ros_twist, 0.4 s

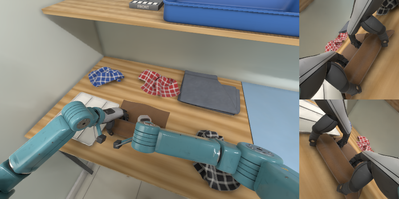R 421 76 798, 2 0 -100, 99 15 2, 68, tips 16 5 124, 21 90 125, 4 86 125. L 439 193 799, 2 0 -100, -89 46 -2, 69, tips 16 -4 124, 21 -91 125, 4 -86 125. Base. Head 9 49. Camera 159 12 1323, 65 10 -75, 15 -99 0

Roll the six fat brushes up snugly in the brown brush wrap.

right_twist: {linear: {x: -0.004, y: 0.000, z: 0.000}, angular: {x: 0.00, y: 0.00, z: 0.00}}
right_gripper: {position: 0.053}
right_thumb: {thumb_x: -0.002, thumb_y: 0.005, thumb_z: 0.000}
right_index: {index_x: 0.000, index_y: 0.000, index_z: 0.000}
right_middle: {middle_x: 0.000, middle_y: 0.000, middle_z: 0.000}
left_twist: {linear: {x: -0.003, y: 0.002, z: 0.000}, angular: {x: 0.00, y: 0.00, z: 0.00}}
left_gripper: {position: 0.054}
left_thumb: {thumb_x: -0.001, thumb_y: -0.006, thumb_z: -0.001}
left_index: {index_x: 0.000, index_y: 0.003, index_z: 0.002}
left_middle: {middle_x: 0.000, middle_y: 0.003, middle_z: 0.000}
cmd_vel: {linear: {x: 0.000, y: 0.000}, angular: {z: 0.000}}
head: {pan: 0.00, tilt: 0.00}
